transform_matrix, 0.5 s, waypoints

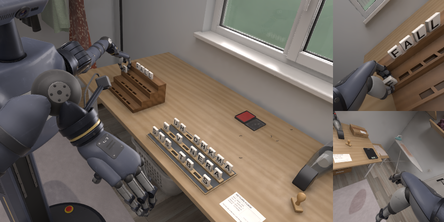R 513 -203 1225, 0 0 -100, 100 0 0, 96, tips 15 -12 123, 21 106 124, 4 106 125, -13 107 122, -28 104 102. L -71 863 875, 4 5 -100, -54 -84 -6, 16, tips 15 -30 124, 24 -61 125, 6 -60 125, -10 -43 56, -22 -42 51. Base. Camera 680 -490 1646, -26 78 -58, 93 36 8
right matrix: 0.001 1.000 -0.001 0.513 1.000 -0.001 0.001 -0.203 0.001 -0.001 -1.000 1.225; gripper: 0.096; thumb: 0.015 -0.012 0.123; index: 0.021 0.106 0.124; middle: 0.004 0.106 0.125; ring: -0.013 0.107 0.122; little: -0.028 0.104 0.102
left matrix: 0.843 -0.536 0.042 -0.071 -0.538 -0.842 0.050 0.863 0.008 -0.065 -0.998 0.875; gripper: 0.016; thumb: 0.015 -0.030 0.124; index: 0.024 -0.061 0.125; middle: 0.006 -0.060 0.125; ring: -0.010 -0.043 0.056; little: -0.022 -0.042 0.051
base: 0.000 0.000 0.000

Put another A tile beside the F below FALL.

left matrix: 0.843 -0.536 0.041 -0.068 -0.538 -0.841 0.051 0.862 0.007 -0.065 -0.998 0.901; gripper: 0.023; thumb: 0.015 -0.028 0.124; index: 0.024 -0.065 0.125; middle: 0.006 -0.068 0.126; ring: -0.010 -0.041 0.062; little: -0.021 -0.040 0.057
